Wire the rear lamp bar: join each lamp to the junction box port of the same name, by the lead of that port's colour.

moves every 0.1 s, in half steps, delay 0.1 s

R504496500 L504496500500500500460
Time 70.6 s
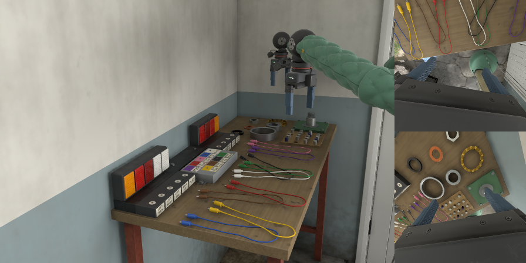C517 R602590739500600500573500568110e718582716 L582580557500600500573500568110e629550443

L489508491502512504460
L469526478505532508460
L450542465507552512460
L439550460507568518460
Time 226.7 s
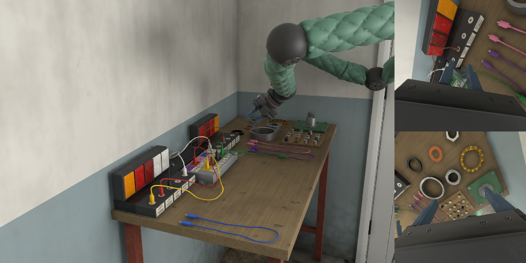C517 R602590739500600500573500568110e718582716 L553616652436571530568570480029e565520525

L545522485434572532500e489472545
L543528485434574530500
L535538488434572530500e495498540
L526546492434572530500e500526536
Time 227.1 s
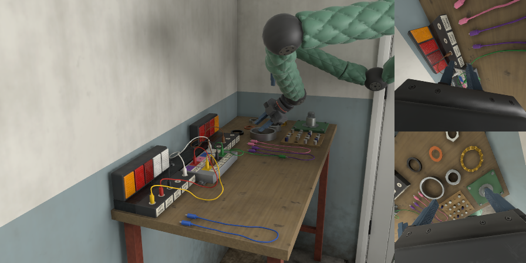C517 R602590739500600500573500568110e718582716 L563622649436571530518552417029e563514533

L512558495436570530500e502540530
L498558502442564528500e502538532
L492554505455548521500e500528536
L490544507471532514500e502528530
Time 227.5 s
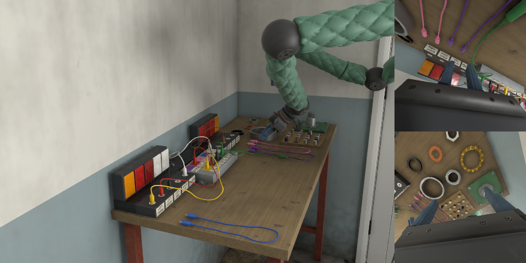C517 R602590739500600500573500568110e718582715 L564633648436571530473515405029e564519536

L494528506486516507500e503528514
L498512502e504526502
Le504520502
hold
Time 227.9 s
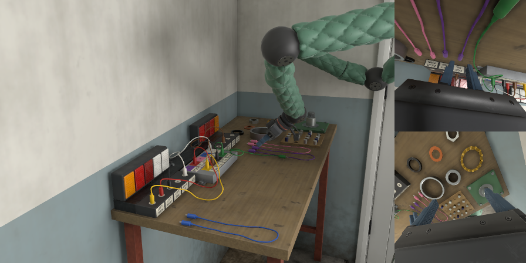C517 R602590739500600500573500568110e718582715 L562640649436571529458500409029e564524538

hold
hold
L485512509
L469528518
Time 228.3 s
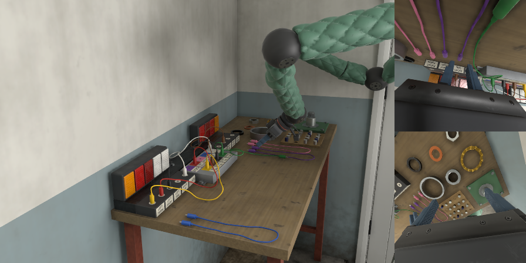C517 R602590739500600500573500568110e718582715 L562640649436571530458500409029e564525538

L467534518
L479530511
L490520503
L498510502
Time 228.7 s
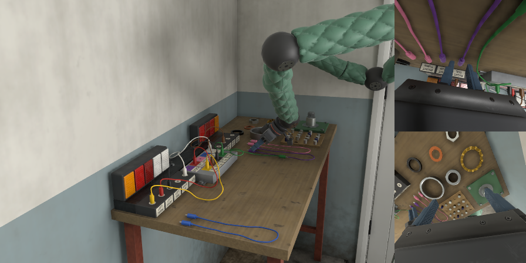C517 R602590739500600500573500568110e718582715 L556647652436571529458500409029e565528541

L500502500
hold
hold
L502496500500502502471
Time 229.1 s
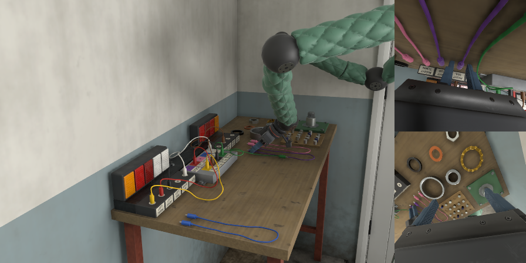C517 R602590739500600500573500568110e718582715 L555649652436571530458500409029e565529542

hold
L504496500500500500500
hold
hold
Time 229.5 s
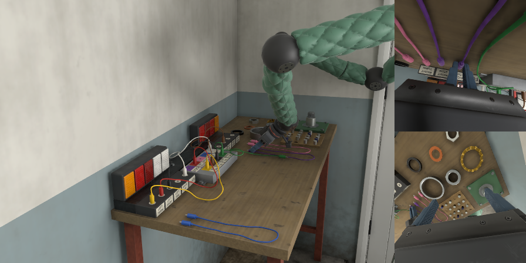C517 R602590739500600500573500568110e718582715 L555649652436570530458500409013e565529542

hold
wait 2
L502462500502498500500e496484502
L500426498506494498500e493464486
L496392496518480493500
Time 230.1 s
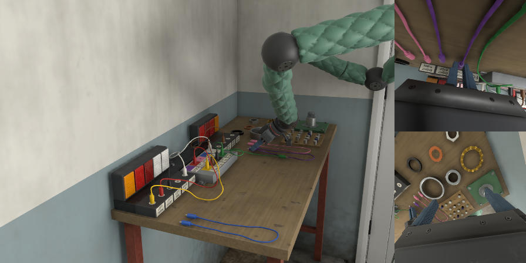C517 R602590739500600500573500568110e718582715 L555644653435570530459501409012e565528541

L490378493531466486500
L477372489543454479500
L461374480549448477500e508472431
L447392461551444477500e511474425
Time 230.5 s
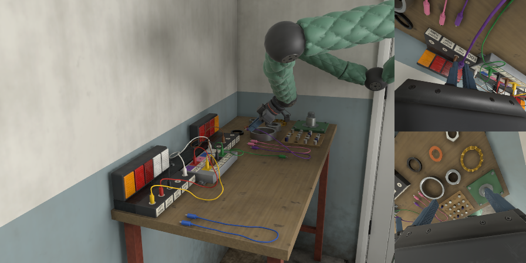C517 R602590739500600500573500568110e718582715 L551620651436571530485527405012e565520528

L440412440554440474500
L439440420554438474500
L436454406558436474500
L439472400558436474500
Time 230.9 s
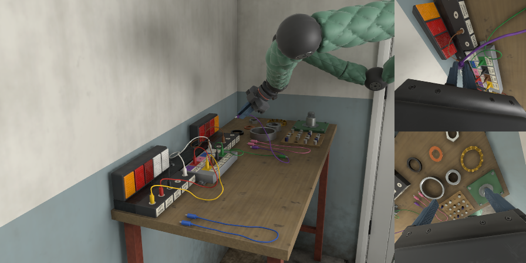C517 R602590739500600500573500568110e718582715 L539604637436571530531560426012e569515507

L439482398558434472500e535492414
L438490402558434472500e531486428
L432498402560434472500
L432508406558436474500
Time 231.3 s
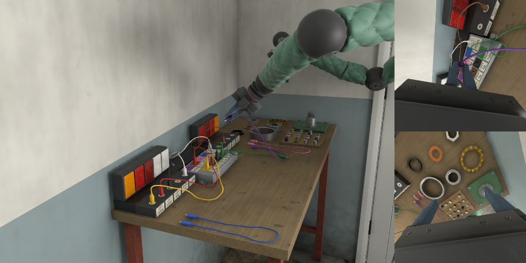C517 R602590739500600500573500568110e718582716 L525601616436571530568570479012e577513486

L428518406558434474500
L422522417556436474500
L411526428556438474500
L399532450554440474500
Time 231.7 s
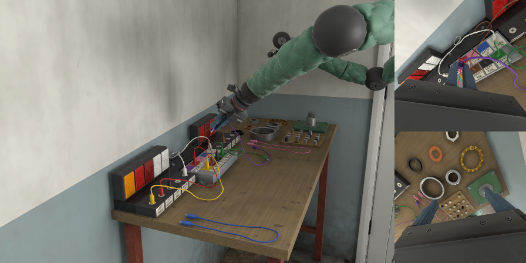C517 R602590739500600500573500568110e718582716 L508606598435570529575552541012e584511475

L392540469553442477500
L397554491549446479500e464534566
L412572502545450481500
L454580503535462486500
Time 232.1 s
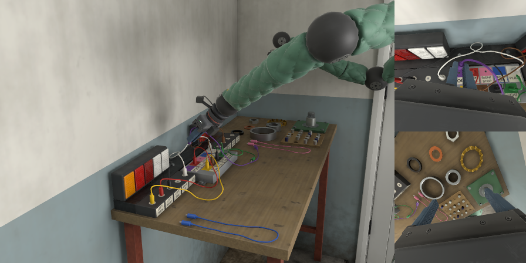C517 R602590739500600500573500568110e718582716 L486616592436571529555517582012e582514479

L494584496523474488500
L523560490512486495500
L535534488
L531512488
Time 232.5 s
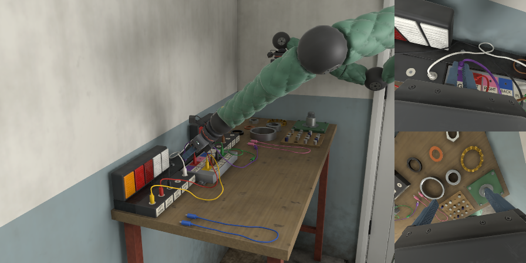C517 R602590739500600500573500568110e718582716 L484632591435571529541500591012e579522486

L520502493
hold
L504498500
hold
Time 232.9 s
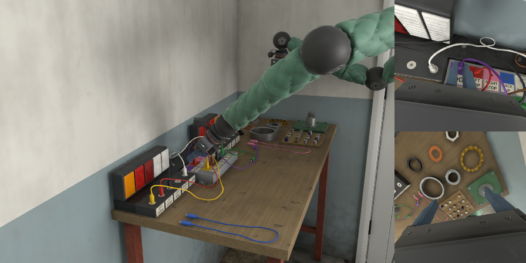C517 R602590739500600500573500568110e718582716 L487633590435570529541501591012e580522485

hold
hold
hold
hold
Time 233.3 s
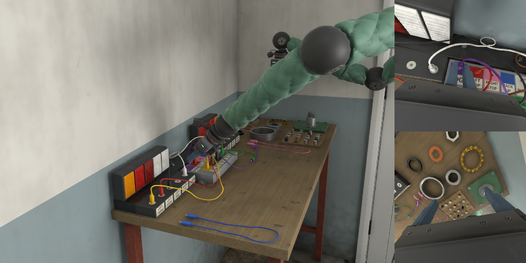C517 R602590739500600500573500568110e718582716 L487633590435571529541501591012e580522484

L504494500
hold
L504496500
hold
L504496500502500500500
L502498500
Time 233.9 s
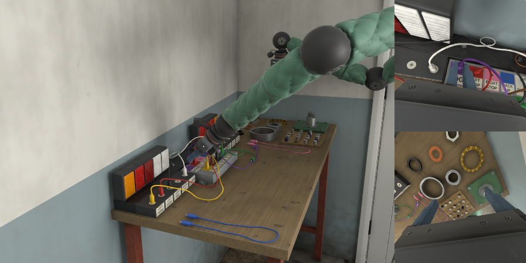C517 R602590739500600500573500568110e718582716 L487633590435571529541500591012e580522484

L500504502
L500508502
L502506502
L502506500
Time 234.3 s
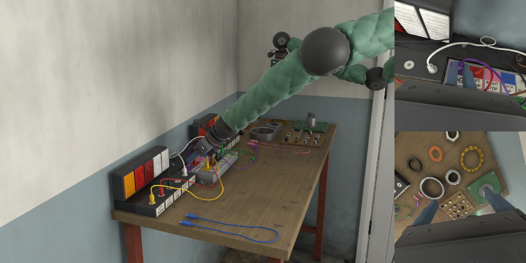C517 R602590739500600500573500568110e718582716 L487635590435570530541500591012e580523485

L504508498
L504512498
L504516500
L502518500
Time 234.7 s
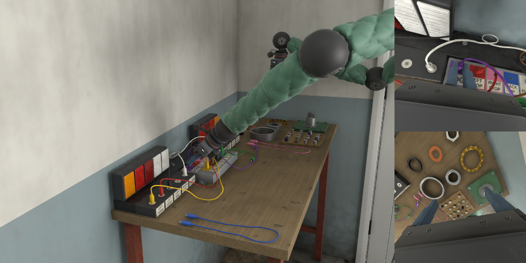C517 R602590739500600500573500568110e718582716 L487637590435570530541500591012e579524486

L500524502
L498526502500500498500
hold
L500514500
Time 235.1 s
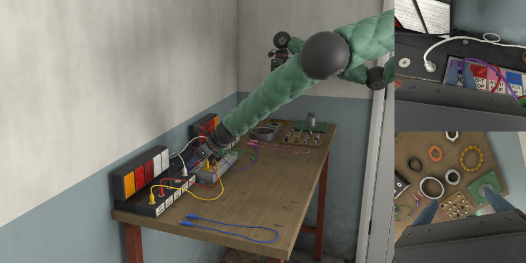C517 R602590739500600500573500568110e718582716 L487639590435569530541499591012e579526487

L502502500
L504498500
hold
hold
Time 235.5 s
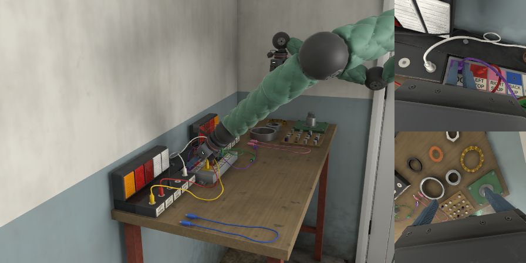C517 R602590739500600500573500568110e718582715 L487639590435570530541499591012e579526487

hold
hold
L504498500500500500516
hold
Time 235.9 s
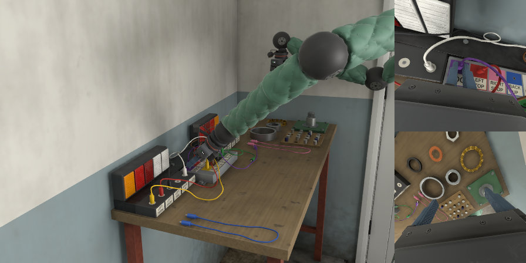C517 R602590739500600500573500568110e718582716 L487639590435570530541499591012e579526487

hold
hold
L514480495
L533456486
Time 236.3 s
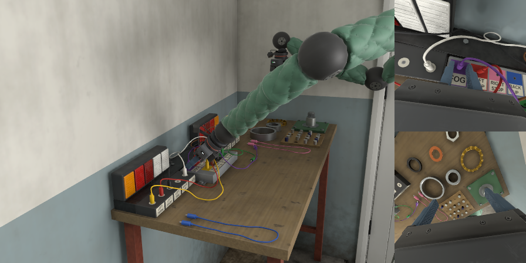C517 R602590739500600500573500568110e718582716 L487639590435570530541499591028e579526487

L547426479498502500500
L551398477496508502500
L552392495484526507500
L560406522467552512500
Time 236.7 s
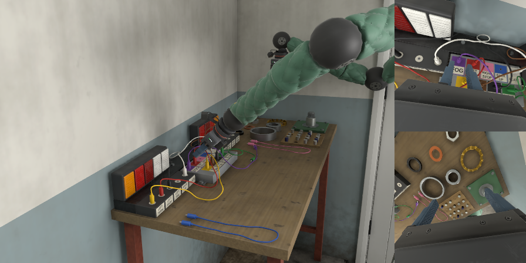C517 R602590739500600500573500568110e718582716 L496623586436570531545502589028e583518477

L567440550455572517500
L572472565449582523500e487494517
L573496569452584527500
L571502572454586529500
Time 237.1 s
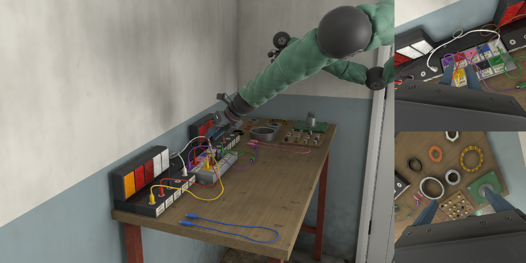C517 R602590739500600500573500568110e718582716 L509613596444573538579533552028e586511473

L570504566454590531500
L568506562458590533500
L564504560460590537500
L564506558464588538500
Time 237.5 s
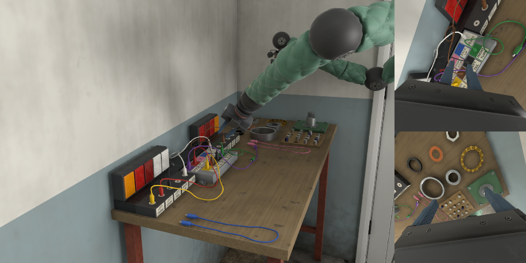C517 R602590739500600500573500568110e718582716 L522615610454575547580558484028e583512477

L562506562467590540500e473504548
L562506562469590542500e471500552
L562504560473590544500e473498550
L564506558475588546500e473500552
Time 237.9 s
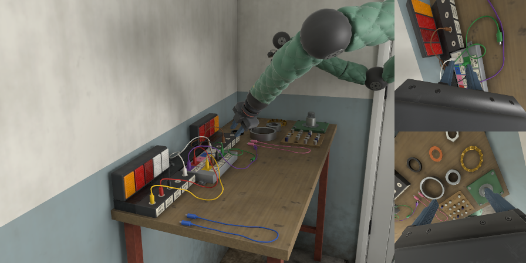C517 R602590739500600500573500568110e718582716 L536617624467576556523564427028e578512485

L564504558479588547500e472496558
L566504562481590549500
L564506560483588551500
L564512562487586551500
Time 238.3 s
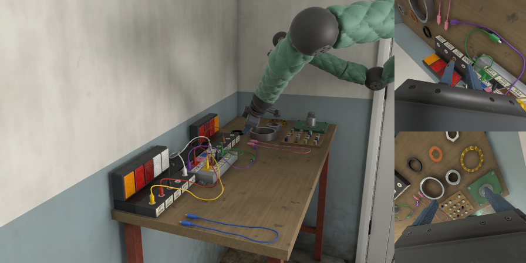C517 R602590739500600500573500568110e718582716 L547618635477575562462552423028e575511492

L564522566491588553500
L558536564493584553500
L548552555497576548500
L533564546499568544500
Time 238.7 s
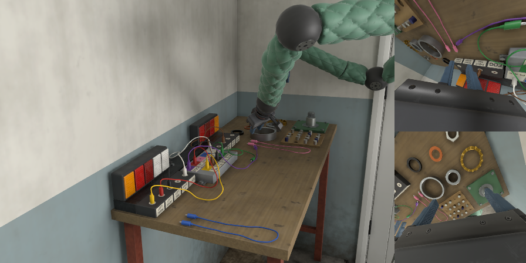C517 R602590739500600500573500568110e718582716 L559625649489573568411523461028e569509507

L518566533500552536500
L509556521502534524500
L505540512501518514500
L504520506
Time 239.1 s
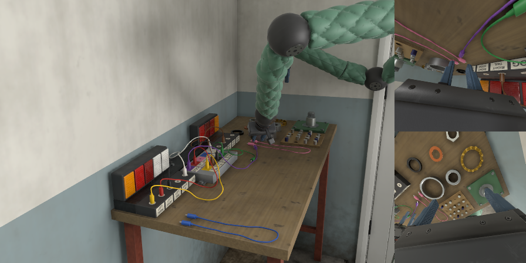C517 R602590739500600500573500568110e718582715 L562638655497571570400501494028e566514520

L504506504
hold
hold
hold
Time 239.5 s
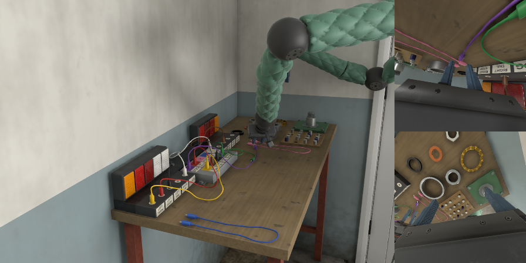C517 R602590739500600500573500568110e718582716 L562640656496571570400500495028e565517522

hold
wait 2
L502498498
hold
hold
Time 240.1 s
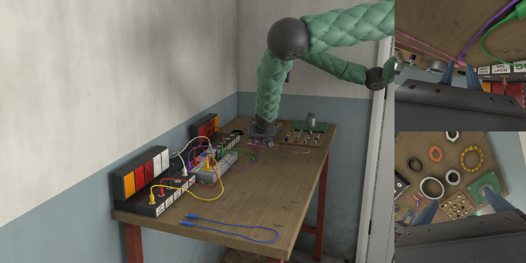C517 R602590739500600500573500568110e718582716 L562640656496571570400500495028e566517522

hold
L499514520
L496528536502500500500
L499536540
L500530526
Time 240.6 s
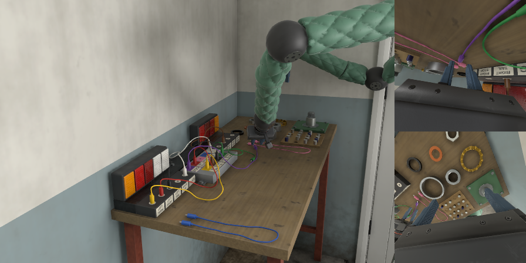C517 R602590739500600500573500568110e718582716 L561643660497571571400500495028e565520526

L503518514
L502510504
hold
hold
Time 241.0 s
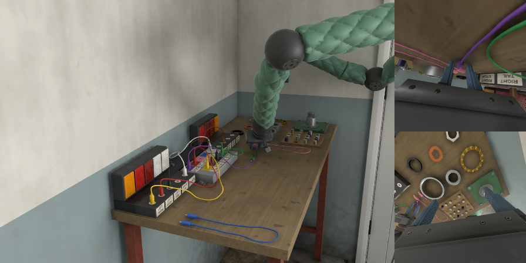C517 R602590739500600500573500568110e718582715 L560649664497571571400500495028e565525529

hold
L502498502500500500472
hold
hold
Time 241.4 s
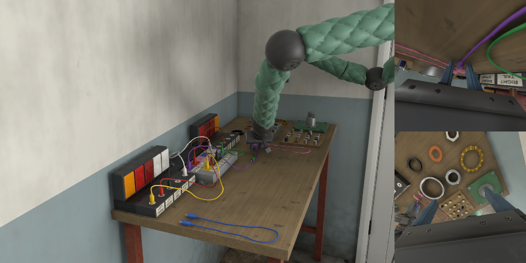C517 R602590739500600500573500568110e718582715 L561649664496570571400500495028e565526529

hold
hold
hold
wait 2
L504462500500498500500
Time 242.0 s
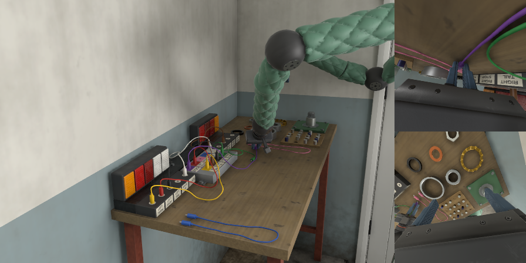C517 R602590739500600500573500568110e718582715 L560649664497570571400500495013e565526529

L506426500500492494500
L508400495501470478500
L514390493501448460500
L523392488503432448500
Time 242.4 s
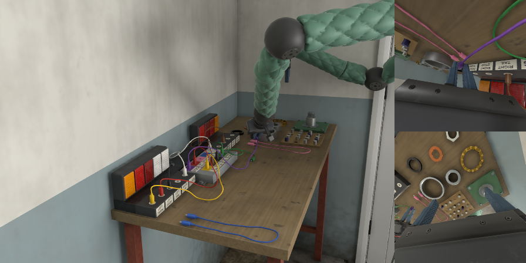C517 R602590739500600500573500568110e718582715 L561634663493571570403511480013e565517526

L531398484504426444500
L531402478508420441500
L520406475510420443500
L498414474512420443500
